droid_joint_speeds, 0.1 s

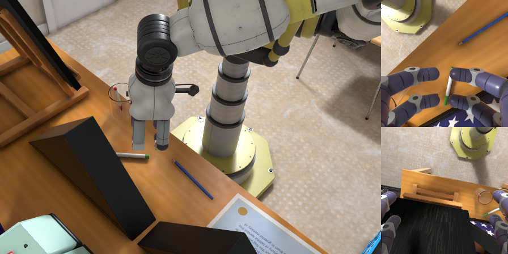R joints -9 129 52 112 -40 102 144, 427 -399 368, 0 0 -100, 7 100 0, 202, tips 29 -117 235, 29 116 235, -29 116 235, -29 -116 235. L joints 137 5 -127 93 -36 62 93, 620 -43 88, -4 -10 -99, 83 54 -9, 18, tips 29 22 211, 29 -22 210, -29 -22 211, -29 21 210. Torso joints 389. Camera 1268 333 977, -62 -24 -75, -44 90 8

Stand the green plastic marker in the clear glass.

[0.00, 0.00, 0.00, 0.00, 0.00, 0.00, 0.00, 0.00, 0.000, 0.000, 0.000, 0.000, 0.000, 0.000, 0.000, 0.000, 0.000, 0.000, 0.000, 0.000, -0.11, -0.08, -0.07, 0.03, -0.26, -0.03, -0.27, 0.91, 0.000, 0.000, 0.000, 0.000, 0.000, 0.000, 0.000, 0.000, 0.000, 0.000, 0.000, 0.000, 0.000]
